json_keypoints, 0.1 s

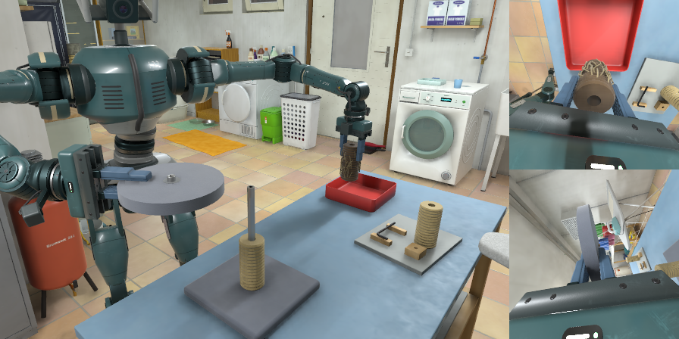R 679 -134 357, 63 78 0, 0 0 -100, 18. L 375 619 180, 0 0 -100, 99 10 0, 57. Base. Camera 1227 -256 587, -80 47 -36, 51 86 -1
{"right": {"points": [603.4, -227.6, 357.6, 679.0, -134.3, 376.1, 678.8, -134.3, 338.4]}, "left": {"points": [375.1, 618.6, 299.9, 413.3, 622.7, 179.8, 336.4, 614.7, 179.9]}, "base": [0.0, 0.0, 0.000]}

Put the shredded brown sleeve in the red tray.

{"right": {"points": [603.2, -227.6, 357.7, 678.8, -134.4, 368.0, 678.7, -134.3, 347.8]}, "left": {"points": [351.5, 658.5, 284.4, 385.0, 662.6, 164.4, 317.6, 655.6, 164.5]}, "base": [0.0, -0.1, 0.000]}
